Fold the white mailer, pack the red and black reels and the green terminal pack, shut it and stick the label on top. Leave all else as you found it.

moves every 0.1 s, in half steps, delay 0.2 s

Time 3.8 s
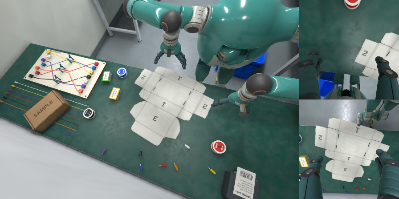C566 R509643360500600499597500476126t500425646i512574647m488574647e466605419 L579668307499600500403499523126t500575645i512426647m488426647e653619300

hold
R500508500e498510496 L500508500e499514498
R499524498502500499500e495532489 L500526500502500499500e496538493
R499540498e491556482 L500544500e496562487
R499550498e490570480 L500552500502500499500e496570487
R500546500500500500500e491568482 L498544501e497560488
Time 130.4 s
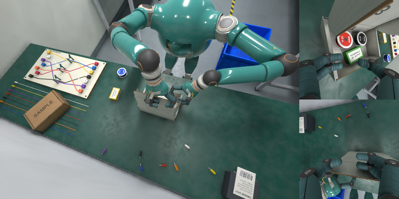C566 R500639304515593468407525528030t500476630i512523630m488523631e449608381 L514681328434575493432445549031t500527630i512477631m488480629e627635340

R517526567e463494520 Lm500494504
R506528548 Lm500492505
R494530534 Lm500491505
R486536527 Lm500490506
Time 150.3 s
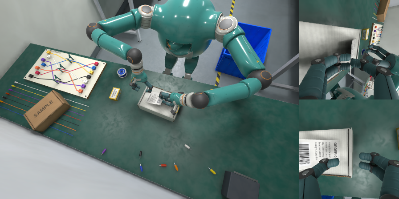C566 R468678340500595470409513539042t500470630i512529631m488529631e412626404 L496677326432566532440425528000t500510629i512496630m488497631e606646331

R532516484513508527500 L508518494490500480500
R524520490511508528500 L505514497494500487500
R515522495508508525500 L502502499497498495500
R506524499505506515500
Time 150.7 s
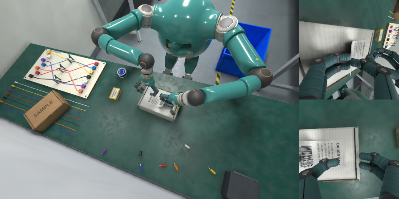C566 R475682337482596479410493544042t500470630i512529631m488529631e425625390 L498682324443578527430437533000t500510629i512496631m488496631e603642330

R502522499503502505500
hold
R498512501t500499501
hold
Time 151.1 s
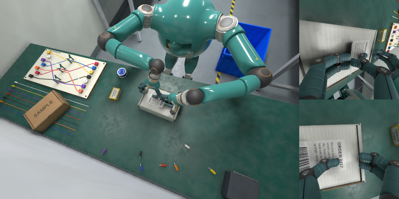C566 R476686336473595482413484546041t500471628i512529631m488529631e429625386 L499682325444579526428438533000t500510629i512497631m488496631e603641330

Rt500498502
Rt500497503 Lt500497498i500503498m500504498
R498508501 L503498496t500499499i500501499m500501499
R500506500 Lt500501500i500499500m500499500
Rt500496504 L504498498t500502500i500498500m500498500
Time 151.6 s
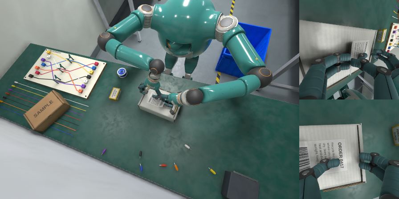C566 R476686336473595482413484546041t500471628i512529631m488529631e429626386 L499682325444579526428438533000t500510629i512497631m488496632e603641330

L504496498t500503500i500496500m500497500
L505496497t500505500i500495499m500496499
L507494496t500507500i500488498m500488498
Rt500495503 L513490494t500504500i500488498m500488498
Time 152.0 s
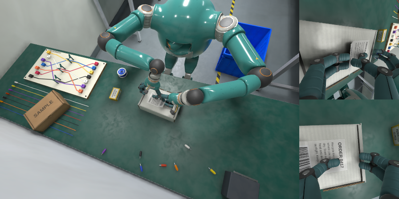C566 R476685336473595482413484546041t500471629i512529631m488529631e429625386 L499682324444579526428438533004t500513630i512493632m488492632e604641330

Rt500496503 L519484489t500499500i500493498m500493498
L541482475500500500500t500505500i500488496m500490498
Rt500500502 L564484462m500496500
Rt500501502 L577498447i500493495m500498501
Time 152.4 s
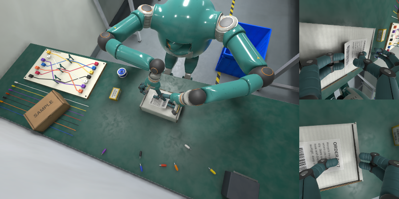C566 R477685336474595482413485546045t500467630i512529631m488529631e430625386 L503680323444579526429438533019t500517630i512480633m488481630e607641331

Rt500502501 L577518438i500500498m500501501
Rt500502501 L569540440i500503501
Rt500502501 L560554446i500503502
Rt500502501 L539576465i500499504e511524504
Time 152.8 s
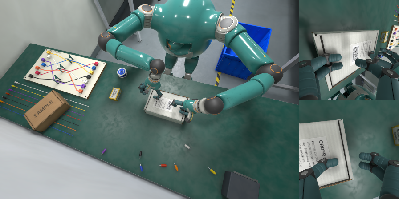C566 R477685336473595482413484546044t500468630i512529631m488529631e430625386 L518681311443578526429438533024t500522629i512480627m488483629e616642334

Rt500502500 L508584489i500496506m500493504
R501510497t500502500 L483570506i500492508m500490507
R508510494 L473550513i500492507m500497501
R522510485 L474544515t500500504i500500502m500502499
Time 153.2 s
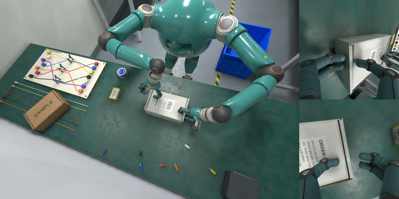C566 R477685336473595482413484546041t500471630i512529631m488529631e430626386 L524690306442578524430437533028t500524625i512479629m488479631e618645335

R533508477t500498501 L478544513t500499505i500505500m500505498
R539506474t500496502
R538506473t500494502
R536506474t500493503 Lt500497506i500506499
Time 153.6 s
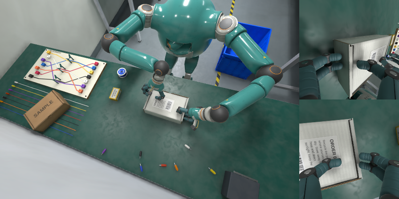C566 R484686332473595482413484546038t500474628i512529631m488529631e436626382 L522691306442578524430437533030t500524622i512476631m488478630e617646335

R538508473
R538508473t500493503
R538508473
R533508477t500492503
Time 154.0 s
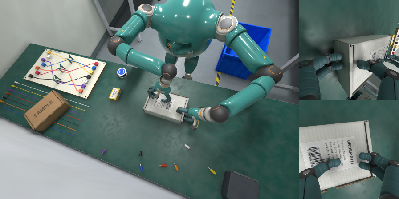C566 R492686327473595482413483546039t500473629i512529631m488529631e445627377 L522691306442578524430437533030t500525622i512476631m488478630e617646335

R524506481t500492503 L487538511
R504486489496496493500 L498518505
R480462501495494485500t500493503e457476521 L514492497502502495500e496504497
R445452520494494483500t500500501 L537458493493502490500e523468511
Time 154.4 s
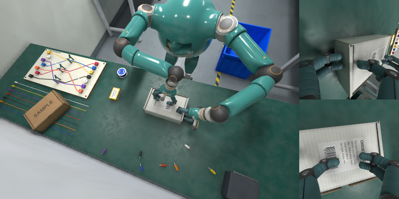C566 R497684324475595481412486545045t500467631i512529631m488529631e449627375 L522690306442578525430437533029t500525624i512478631m488480630e617645335

R424454540492496484500t500504499 L560426491480500487500t500500502i500497500m500495501e538438519
R410462553493496486500t500505498 L572408492475498485500m500495501e550434529
R406464553495496485500 L570408493473498486500e544440532
R404474554496496487500 L559430493479498488500
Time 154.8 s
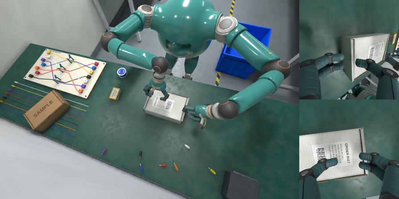C566 R482674331487596475409499543044t500468631i512529631m488529631e428622388 L534677304449585515425447540027t500523629i512479630m488479630e624636339

R406472553496496487500 L543448492484498490500
R406472553496496487500 L522472496
R407472550496496487500
R424476541497496488500e454494598
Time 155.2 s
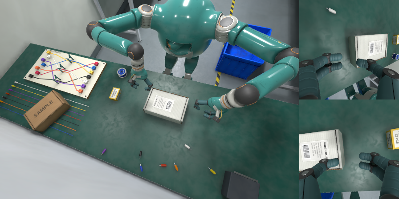C566 R462668343498596470409510539043t500469630i512529631m488529631e409622410 L544665302455589503421458544030t500524629i512477630m488477630e630629343

R446484531498498492500
R470490517
hold
R499500498500500500500 L500502500
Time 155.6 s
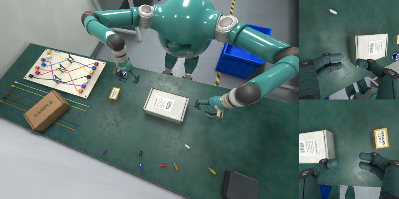C566 R450664350504595468409517537043t500469630i512529631m488529631e402622426 L544665302455589504421458544030t500524629i512477630m488477630e630629343

hold
R502502499t500497500i500503500m500503500
R521506488503500501500t500494506i500511512m500512512
R543510474506498504500t500487514i500516516m500516516
R564512462509498505500t500487514
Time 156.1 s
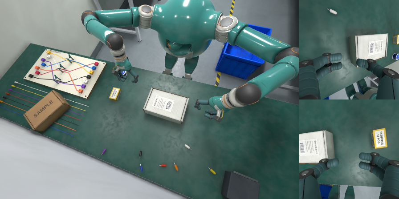C566 R450664350504595468409517537045t500468630i512530631m488530631e402622424 L544665303455589504421458544030t500524629i512477630m488477630e630629343

R574512455512498505500m500506506
R577514453512498505500e559494407
R579514452511498504500
R578514455509498505500
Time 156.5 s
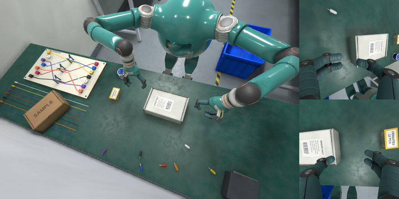C566 R464667341502597476408511537074t500454645i512546646m488546646e412622405 L544665302455589504421458544030t500524629i512477630m488477630e630629343

R578514455510498506500t500499500
R577514453512498505500
R579514452511498504500
R573528458509500505500
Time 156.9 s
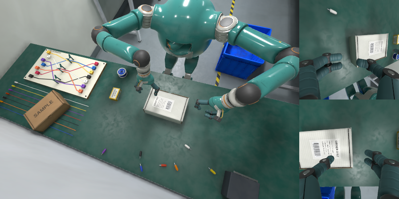C566 R481670331498599484407504536075t500454645i512546647m488546646e429622388 L544665302455589504421458544030t500524629i512477630m488477630e630629343

R563540465506500504500
R542546477504498503500
R520544490
R506536499
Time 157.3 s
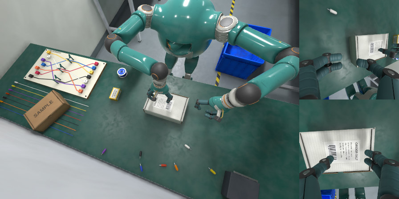C566 R495676323495599491407499536076t500453645i512546647m488546646e444626378 L544665302455589504421458544030t500524629i512477630m488477630e630629343

R503526501
R500516500
R500516500
hold
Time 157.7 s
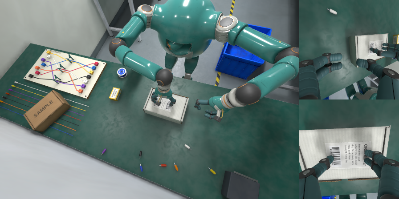C566 R497682322495599490406499535075t500454645i512546647m488546646e444628377 L544665303455589504421458544030t500524629i512477630m488477630e630629343

hold
R494488501t500498501
R485458505500500500500m500499501
R458434518494500496500
R430430534492500493500e424464550
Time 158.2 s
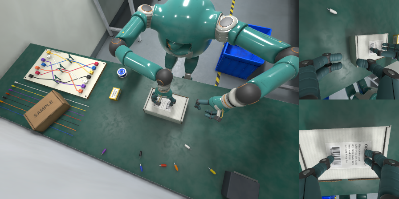C566 R496681322495599491406499535076t500453645i512546647m488546646e443626378 L544666302455589504421458544030t500524629i512477630m488477630e630629343

R410440544490498494500t500501500e410468566
R405448547489498492500
R403452547489498492500
R407454546490498494500
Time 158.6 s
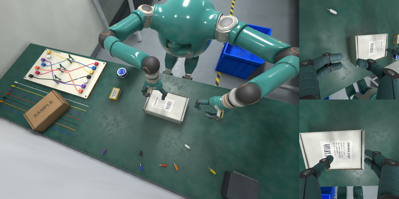C566 R481667330500599484406505534076t500452646i512546647m488546647e425620392 L544665302455589504421458544030t500524629i512477630m488477630e630629343

R424462540493498495500
R444474527496500495500
R471486514498500496500
hold
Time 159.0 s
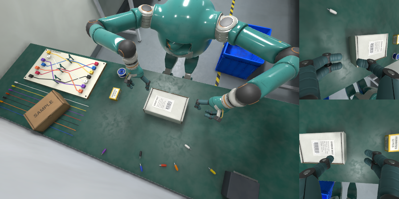C566 R463658339505597476406513532076t500453646i512546647m488546647e411619408 L544665303455589504421458544030t500524629i512477630m488477630e630629343

hold
hold
hold
hold
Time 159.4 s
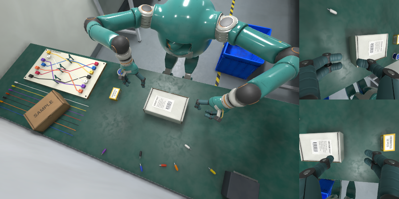C566 R461656340506597476406514532076t500453646i512546647m488546647e411619409 L544665302455589504421458544030t500524629i512477630m488477630e630629343

hold
hold
hold
hold
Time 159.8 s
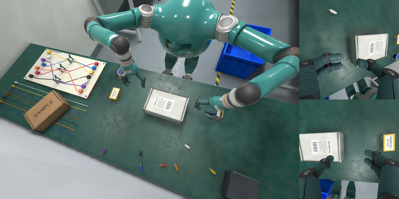C566 R461656340506597476406514532076t500453646i512546647m488546647e411619409 L544665302455589504421458544030t500524629i512477630m488477630e630629343

hold
hold
hold
hold
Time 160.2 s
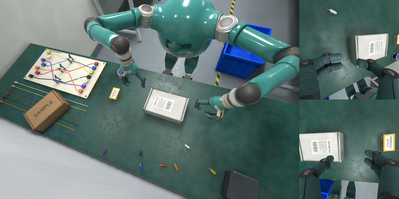C566 R461656340506597476406514532076t500453646i512546647m488546647e411619409 L544665302455589504421458544030t500524629i512477630m488477630e630629343

done
